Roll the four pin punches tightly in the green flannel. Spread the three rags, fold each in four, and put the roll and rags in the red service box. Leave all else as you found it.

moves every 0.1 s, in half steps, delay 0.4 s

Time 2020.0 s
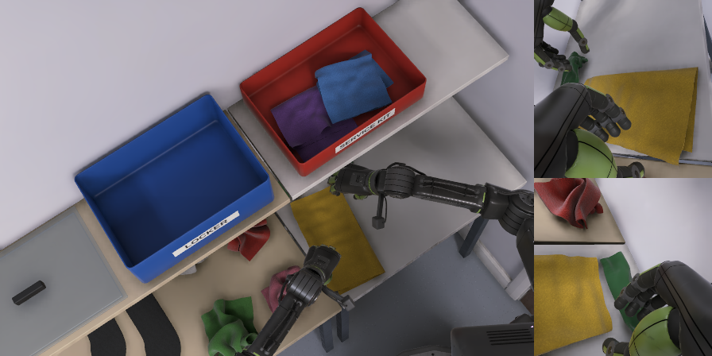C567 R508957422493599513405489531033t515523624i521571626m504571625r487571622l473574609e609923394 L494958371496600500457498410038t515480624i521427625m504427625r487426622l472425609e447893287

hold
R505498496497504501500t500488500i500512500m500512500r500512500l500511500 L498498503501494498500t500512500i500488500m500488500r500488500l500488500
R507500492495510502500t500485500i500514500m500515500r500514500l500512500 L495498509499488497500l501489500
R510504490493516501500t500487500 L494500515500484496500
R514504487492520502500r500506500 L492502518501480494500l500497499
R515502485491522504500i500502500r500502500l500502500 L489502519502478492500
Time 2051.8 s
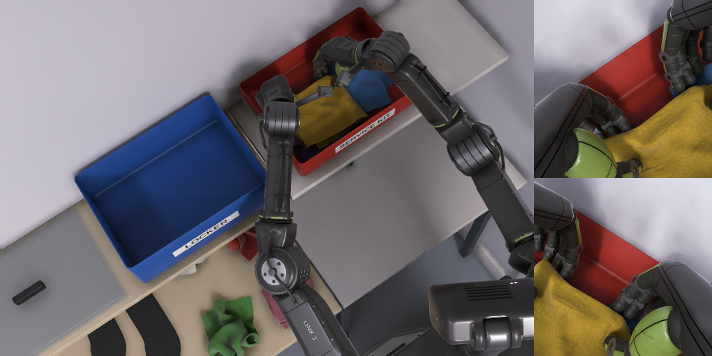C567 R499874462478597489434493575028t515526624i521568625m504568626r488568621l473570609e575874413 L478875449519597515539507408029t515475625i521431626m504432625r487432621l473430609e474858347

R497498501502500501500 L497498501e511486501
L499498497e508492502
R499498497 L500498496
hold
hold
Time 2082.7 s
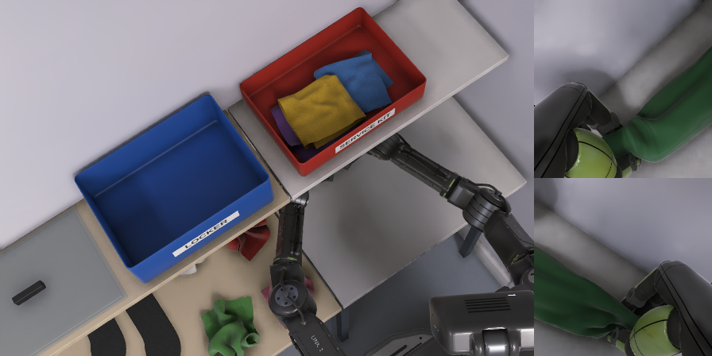C567 R508979462488599495444497583002t515534625i522552626m502550625r488547622l473549609e590931399 L470977439503600503539501408000t516469623i521454624m505454625r488453622l473415610e475910341

hold
R502504497502500501500
hold
L500500496
L500502496502502501500
L499502497
R502506497
R501506498502500501500
hold
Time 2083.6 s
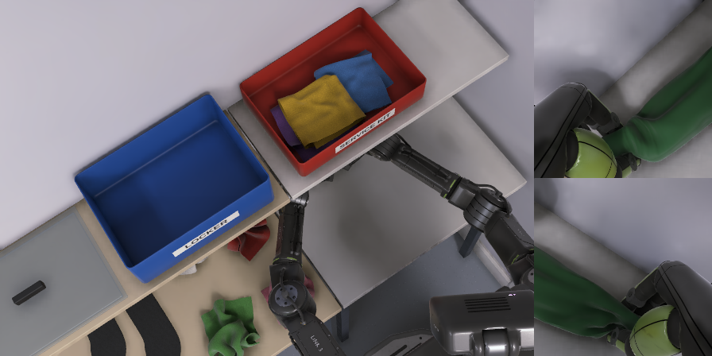C567 R508979462487599496444496583002t515534625i522552626m502550625r488547622l473549609e590931399 L470977439503600502540501408000t516469623i521454624m505454625r488453622l473416610e475910341

R502504497
hold
L500502496502498501500
R502506497502500501500i496475488
hold
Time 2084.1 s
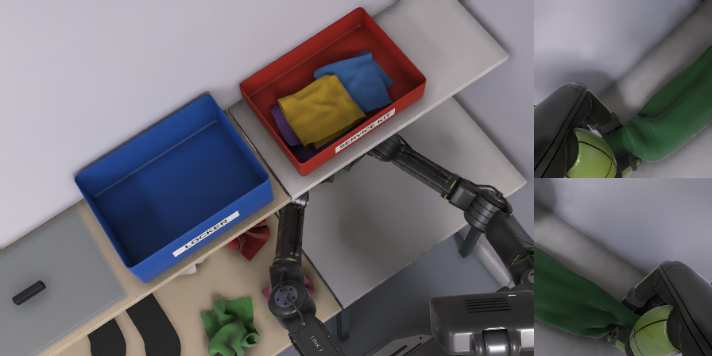C567 R508979462487599497444495583002t515534625i522552626m502550625r488547622l473549609e590932398 L470977439502600503539502408000t516469623i521454624m505454625r488453622l473416610e475910341

R502504497502500501500 L499502497502500501500
Rm503488495
R502506497503500499500m504488494
hold
R502506497500500500500t505542479
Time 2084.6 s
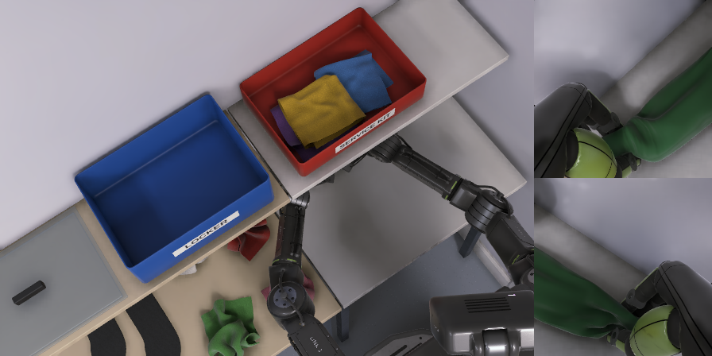C567 R508979462486599498444493583002t515533625i522551626m502550625r488547622l473549609e591932398 L470977439502600504539503408000t516469623i521454624m505454625r488453622l473416610e474910340

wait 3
R502504497
hold
hold
R502502497 L498500495
R502500497 L498498495
R504496497 L498494495
R503492499 L498490495503500499500
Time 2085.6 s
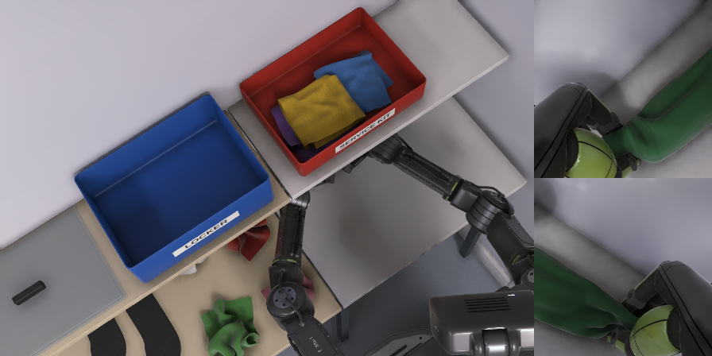C567 R508979462486599500444492582002t515533625i522551626m502550626r488547622l473549609e592933398 L470977439501600505539504408000t516469623i521454624m505454625r488453622l473416610e474910340

R503488499 L500486496
R503486499t504535485i497480491m503489495 L500484496
R503484499t502527490i497485493m503491496 L500482496
R501482498t502522493i498487495m503492497 L498482495
R501484498t502527490i497486494m503491496 L498484495
